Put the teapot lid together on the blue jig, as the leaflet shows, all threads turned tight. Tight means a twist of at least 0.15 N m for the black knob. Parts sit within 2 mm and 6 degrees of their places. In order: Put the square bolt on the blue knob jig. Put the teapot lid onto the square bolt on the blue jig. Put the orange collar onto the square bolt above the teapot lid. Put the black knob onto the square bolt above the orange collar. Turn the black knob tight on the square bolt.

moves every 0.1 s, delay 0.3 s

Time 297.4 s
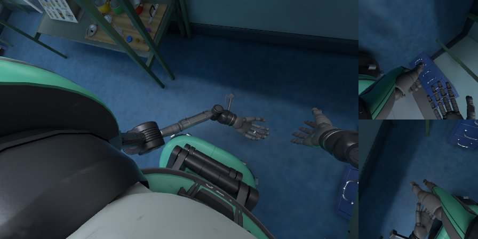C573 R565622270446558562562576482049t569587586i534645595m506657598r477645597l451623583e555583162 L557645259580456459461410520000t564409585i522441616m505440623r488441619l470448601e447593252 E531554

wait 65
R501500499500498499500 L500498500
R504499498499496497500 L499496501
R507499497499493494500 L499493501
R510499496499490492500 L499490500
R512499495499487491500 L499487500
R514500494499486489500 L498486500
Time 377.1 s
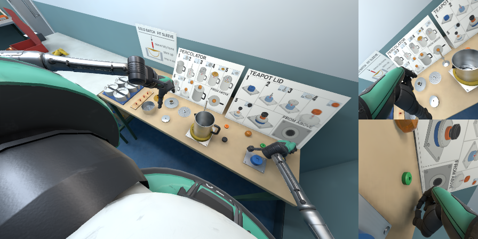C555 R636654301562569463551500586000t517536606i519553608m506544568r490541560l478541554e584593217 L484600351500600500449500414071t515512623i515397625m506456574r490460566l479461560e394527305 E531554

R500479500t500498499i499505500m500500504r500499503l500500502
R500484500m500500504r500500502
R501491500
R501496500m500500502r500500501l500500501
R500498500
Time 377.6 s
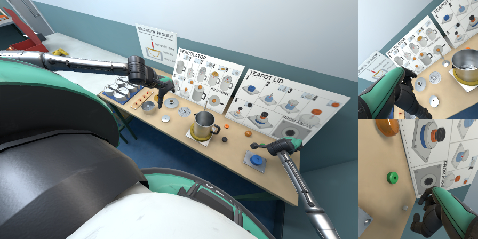C555 R636645301562569463551500586013t517527607i518566608m507544571r490540565l478540557e586592215 L484600351500600500449500414071t515512623i515397625m506456574r490460566l479461560e394527305 E531554

Rl501499502
hold
hold
hold
hold
hold
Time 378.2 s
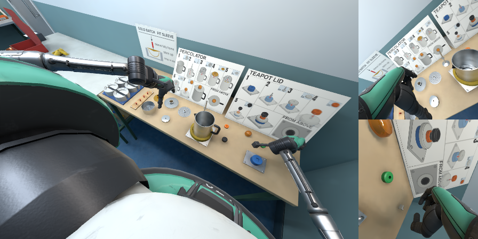C555 R636642301562569463551500586013t517527606i517567608m507544574r490540566l479539560e587592214 L484600351500600500449500414071t515512623i515397625m506456574r490460566l479461560e394527305 E531554

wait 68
R502500499504500506500t500501500i500498499
R504501499507500512500t500502500m500500499
R505502498509500515500t501504499i501496498m500500497r500500497l500500497
R505503498509499515500t500501500i500499500m499500500r499500500l500499500
R506504497509499515500t500502499i500498499m500500499r500500499l500500499
R505504498509500515500t500499501i500501501m500500502r500500502l500500501
R504504498509500515500l500500501
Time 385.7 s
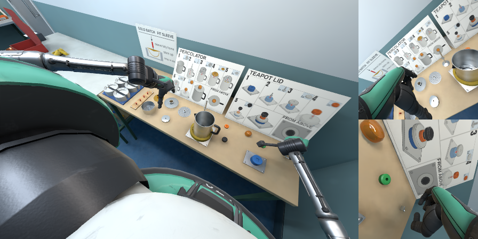C555 R637643300551580470551500586010t517529606i518564607m507544573r490540565l479539559e588591211 L484600351500600500449500414071t515512623i515397625m506456574r490460566l479461560e394527305 E531554

R504505498508499514500
R504506498508499514500
R503506499509500515500
R503504498509500515500
R503502498508500514500
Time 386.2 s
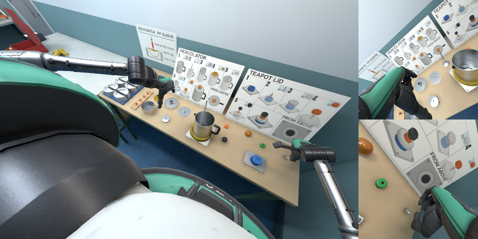C555 R639647300525596486549500587010t518530607i518565608m506544574r490540566l479539560e592589205 L484600351500600500449500414071t515512623i515397625m506456574r490460566l479461560e394527305 E531554

R502502499506500510500
R501500500504500506500
hold
hold
hold
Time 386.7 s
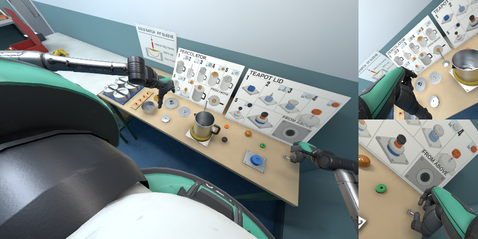C555 R639649300501600499549500587010t518529607i518565608m506544574r490540566l479539560e594588203 L484600351500600500449500414071t515512623i515397625m506456574r490460566l479461560e394527305 E531554

hold
hold
R500500500
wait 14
R500503499503498506500
R500507498506497512500
R502509498507497514500
R502510498507497514500
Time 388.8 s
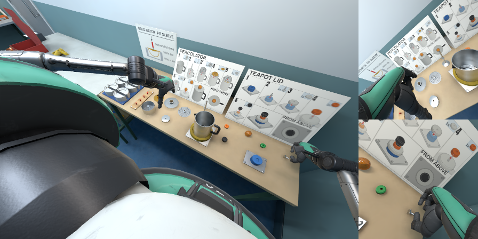C555 R639649300500600500549500587010t518529607i518565608m506544574r490540566l479539560e594588203 L484600351500600500449500414071t515512623i515397625m506456574r490460566l479461560e394527305 E531554

R502510498507497514500
R501511499507498514500
R500511500507498514500
R500511500507497514500
R500508500506497511500
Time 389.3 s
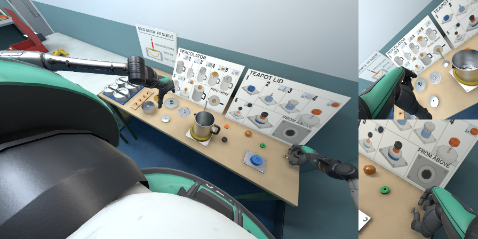C555 R638654299475596511544501590010t518529607i518565608m506544574r490540566l479539560e595586205 L484600351500600500449500414071t515512623i515397625m506456574r490460566l479461560e394527305 E531554

R500504500505498509500
R500502500503499506500
R499501500502499503500
hold
R500501500500500501500
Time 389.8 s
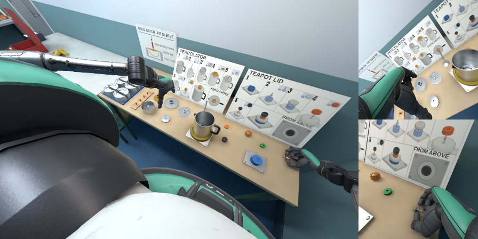C555 R638658300452585521539500592010t518529607i518565608m506544574r490540566l479539560e596585217 L484600351500600500449500414071t515512623i515397625m506456574r490460566l479461560e394527305 E531554

Rt499499500
hold
hold
hold
hold
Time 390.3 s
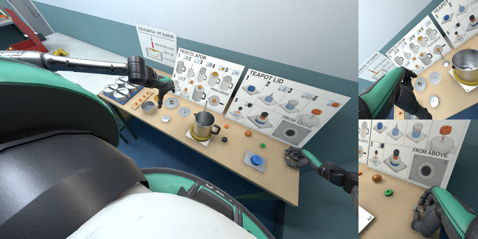C555 R638658300450584521539500592010t518530606i518565608m506544574r490540566l479539560e596585218 L484600351500600500449500414071t515512623i515397625m506456574r490460566l479461560e394527305 E531554

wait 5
Rt499504500i500495500
hold
Rt500504500
Ri501495500
Rt500502500i501495500
Rt500502500i501495500
Rt499503500i500495500
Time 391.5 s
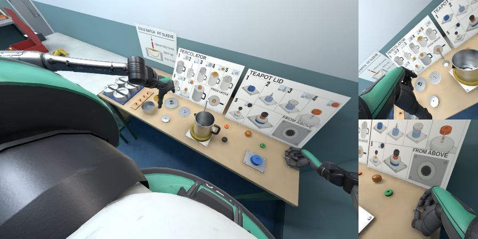C555 R638658300450584521539500592004t518533606i518560608m506544574r490540566l479539560e596585218 L484600351500600500449500414071t515512623i515397625m506456574r490460566l479461560e394527305 E531554

Ri500495500
Rt499503501
Rt500499500i500499499
Rt500502499i500497498m500500498r500500498l500500498
Rt501502498i501497497m500500497r500500497l501500497
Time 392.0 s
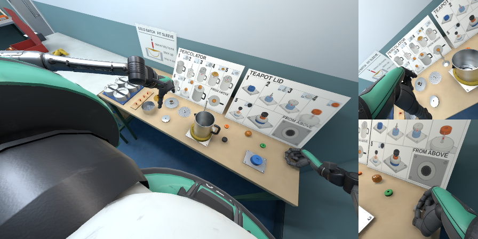C555 R638658300451584521539500592000t518536606i519553608m506544574r490540566l479539560e596585218 L484600351500600500449500414071t515512623i515397625m506456574r490460566l479461560e394527305 E531554

Rt500504498i501496498m500500497r500500497
Rm500500497r500500497l501501497
Rt500503499m500500497r500500497
Ri500497499m500500497r500500497l500500498
Rt500502499i500498499m500500497r500501498l500501498
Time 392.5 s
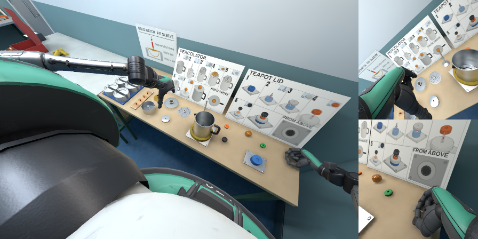C555 R638658300450584521539500592000t518537606i519552607m506544571r490540563l479539557e596585218 L484600351500600500449500414071t515512623i515397625m506456574r490460566l479461560e394527305 E531554

Ri500497499m500500497r500501498
R499501499t500503499
Rr499501498l500500499
Rm500501499
R500501500m500501499l500500499
Rr500501499
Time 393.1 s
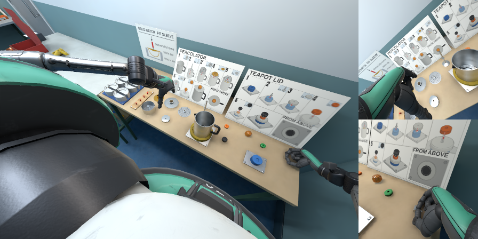C555 R638658300450584521539500592000t518537606i519552608m507544566r490541559l479541554e596585218 L484600351500600500449500414071t515512623i515397625m506456574r490460566l479461560e394527305 E531554

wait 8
R500500500
hold
R500499500
R500498500499500499500
R500496499495502493500t500502499i500498499m500499501r500500501l500500501
R500494499491504488500m500499502
R499492500490505486500r500499502l501500502
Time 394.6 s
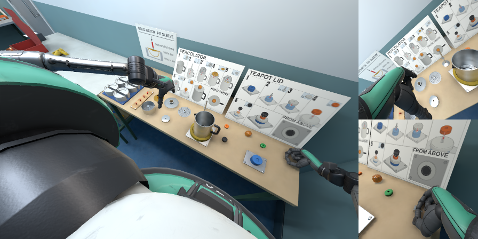C555 R638658300450584521539500592000t518537606i519552608m507545565r490542558l478541552e596585218 L484600351500600500449500414071t515512623i515397625m506456574r490460566l479461560e394527305 E531554

R499491501490505485500
R499491501490504485500
R499492501490504486500t501503499i501497498
R499492500490505486500t501504499
R499492500489505485500i501496498m500500499r500501499l500500499
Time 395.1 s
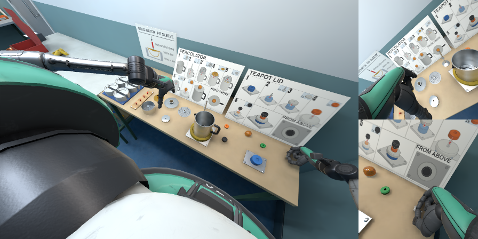C555 R638655299473596508546505589000t518537606i519552608m507544567r490541560l479541554e596586207 L484600351500600500449500414071t515512623i515397625m506456574r490460566l479461560e394527305 E531554

R497493501489505485500t500504498r500501498
R495495502489505485500m500501498l500500498
R493497503489505485500
R493499504489504485500
R492500503489504485500
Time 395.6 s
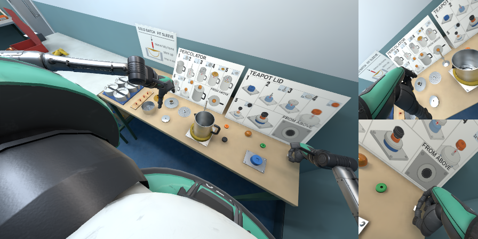C555 R638651299500600490556508583000t518537606i520552608m507544566r490542559l479541553e596586205 L484600351500600500449500414071t515512623i515397625m506456574r490460566l479461560e394527305 E531554

R492501503489505485500
R494503502489505485500
R496505501489505485500
R498507501489505485500
R499508501489504485500
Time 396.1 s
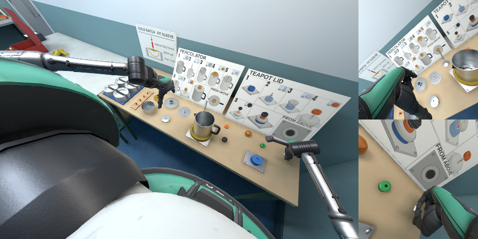C555 R635651300528591468566506575000t518537606i520552608m507545565r490542558l478541552e590590214 L484600351500600500449500414071t515512623i515397625m506456574r490460566l479461560e394527305 E531554

R499506501490504486500
R499504500492504489500
R499502500494502492500
R500501500496501494500t500503499i500497499m500499501l500500501
R500500500498501497500m500499502r500500501
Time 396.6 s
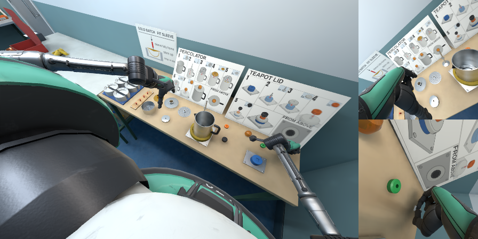C555 R635654299546573450573501568000t518537606i520552608m507545565r490542558l478541552e585591226 L484600351500600500449500414071t515512623i515397625m506456574r490460566l479461560e394527305 E531554

Rr500499502l501500502
Rm500500502
hold
hold
hold
hold
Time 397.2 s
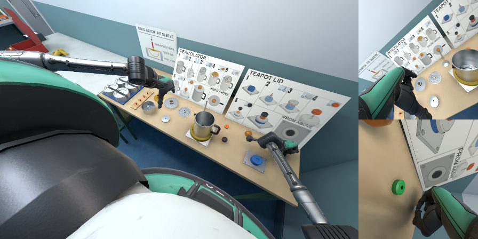C555 R635654299549569446574500567000t518537607i519552609m507544567r490541560l479541554e583590229 L484600351500600500449500414071t515512623i515397625m506456574r490460566l479461560e394527305 E531554

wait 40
R500501500498500498500
R500501500497500497500
R499501500497500496500
R499501500497500496500
hold
R500500500499500499500
hold
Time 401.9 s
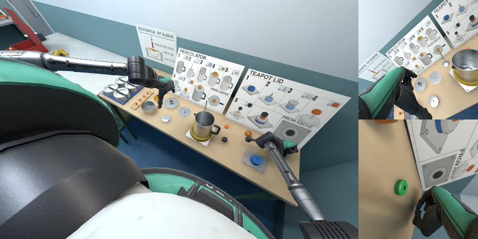C555 R635654299551565444574499567000t518537607i519552609m507544567r490541560l479541554e582590231 L484600351500600500449500414071t515512623i515397625m506456574r490460566l479461560e394527305 E531554

hold
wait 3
R500501500
hold
R500501500
hold
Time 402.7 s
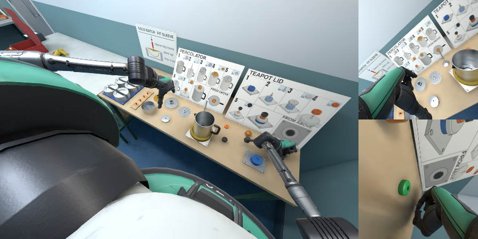C555 R635654299553563443574499567000t518537607i519552609m507544567r490541560l479541554e582590232 L484600351500600500449500414071t515512623i515397625m506456574r490460566l479461560e394527305 E531554

R500500500
hold
hold
hold
hold
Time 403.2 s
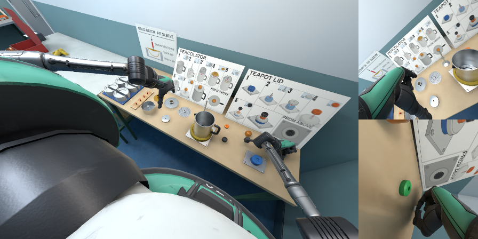C555 R635654299553563443574499567000t517537607i519552609m507544568r490541560l479541554e582590233 L484600351500600500449500414071t515512623i515397625m506456574r490460566l479461560e394527305 E531554

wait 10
R499500500
hold
R498500501
R498501501
R499501501
hold
R499501501
hold
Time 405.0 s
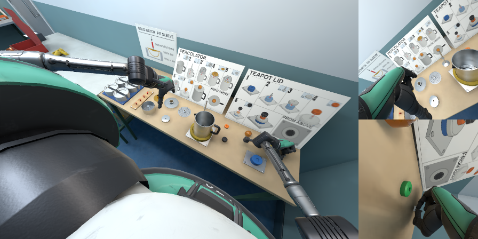C555 R635655300553563443574499567000t517537607i519552609m507544568r490541560l479541554e581590233 L484600351500600500449500414071t515512623i515397625m506456574r490460566l479461560e394527305 E531554

hold
hold
Rt502503498i501497497
Ri501496497
Rt501504498m500500499r500501499l500500499
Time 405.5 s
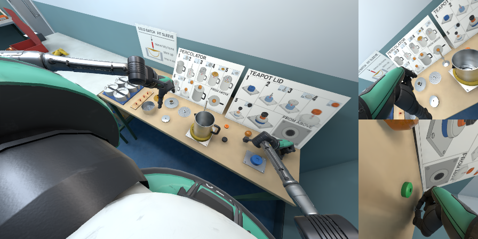C555 R634655300553563443574499567000t517537607i519552609m507544568r490541560l479541554e581590234 L484600351500600500449500414071t515512623i515397625m506456574r490460566l479461560e394527305 E531554

Rt500503499i500497498
hold
Rm500500501r500500501l500500501
hold
hold
